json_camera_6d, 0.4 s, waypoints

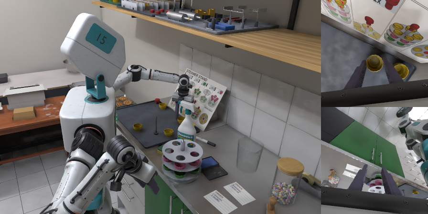R -38 274 966, 28 61 75, -81 -27 52, 44. L 135 73 1789, -2 90 44, 90 21 -38, 51. Base. Camera 878, 2 -90 -43
{"right": {"position": [-0.038, 0.274, 0.966], "rotation": [-0.520, 0.747, -0.415, -0.808, -0.273, 0.522], "gripper": 0.044}, "left": {"position": [0.135, 0.073, 1.789], "rotation": [0.428, -0.385, 0.818, 0.903, 0.206, -0.376], "gripper": 0.051}, "base": [0.000, 0.000, 0.000]}

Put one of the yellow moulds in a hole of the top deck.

{"right": {"position": [-0.038, 0.274, 0.965], "rotation": [-0.517, 0.747, -0.418, -0.809, -0.267, 0.525], "gripper": 0.044}, "left": {"position": [0.104, 0.032, 1.723], "rotation": [0.351, -0.386, 0.853, 0.936, 0.168, -0.309], "gripper": 0.046}, "base": [0.000, 0.000, 0.000]}
